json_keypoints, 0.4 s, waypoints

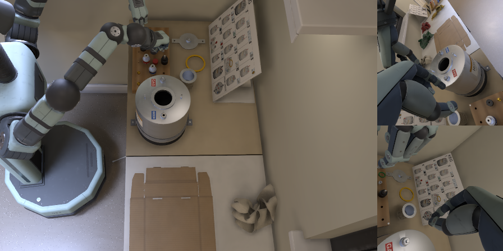R 555 66 1151, 1 0 -100, 84 54 1, 0, tips 13 37 104, 14 46 105, 5 37 57, -8 35 50. L 494 178 1153, -1 1 -100, -22 98 1, 15, tips 13 -20 104, 12 -59 106, 5 -37 62, -8 -33 56. Base. Camera 453 -698 2264, 14 38 -91, 99 -14 9
{"right": {"points": [554.2, 65.7, 1270.8, 546.8, 60.9, 1150.7, 563.7, 71.7, 1150.9], "thumb": [12.7, 36.8, 103.9], "index": [13.6, 46.3, 104.7], "middle": [5.4, 37.2, 57.0], "ring": [-8.3, 35.3, 50.1]}, "left": {"points": [494.8, 177.3, 1272.9, 489.9, 195.7, 1153.1, 497.7, 161.2, 1152.7], "thumb": [12.5, -19.8, 104.3], "index": [12.5, -58.7, 105.7], "middle": [5.4, -36.8, 62.0], "ring": [-8.3, -33.5, 55.5]}, "base": [0.0, 0.0, 0.000]}

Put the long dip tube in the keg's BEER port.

{"right": {"points": [548.9, 61.7, 1272.6, 541.7, 57.0, 1152.5, 558.9, 68.0, 1152.7], "thumb": [12.6, 39.2, 103.0], "index": [13.8, 43.7, 103.8], "middle": [5.4, 37.2, 57.1], "ring": [-8.2, 35.3, 49.6]}, "left": {"points": [489.7, 173.5, 1275.2, 485.3, 192.3, 1155.4, 493.1, 157.4, 1154.9], "thumb": [12.7, -19.7, 104.3], "index": [12.4, -58.5, 105.7], "middle": [5.3, -36.9, 62.2], "ring": [-8.3, -33.4, 55.6]}, "base": [-64.4, -52.8, 0.000]}
